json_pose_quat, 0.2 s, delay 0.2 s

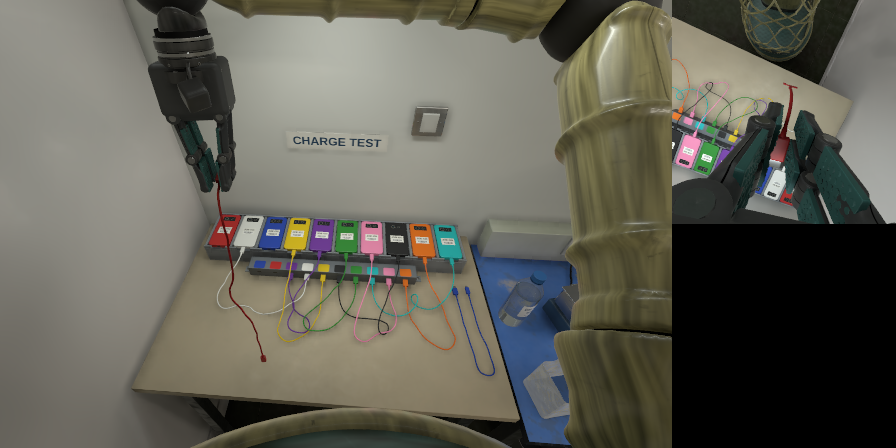R 540 76 1397, -15 2 -99, 14 99 0, 14. Base. Camera 130 -16 1674, 70 -14 -70, -19 -98 0
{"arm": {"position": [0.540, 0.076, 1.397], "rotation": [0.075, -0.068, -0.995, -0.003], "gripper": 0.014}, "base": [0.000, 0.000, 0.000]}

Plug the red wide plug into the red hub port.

{"arm": {"gripper": 0.000}}
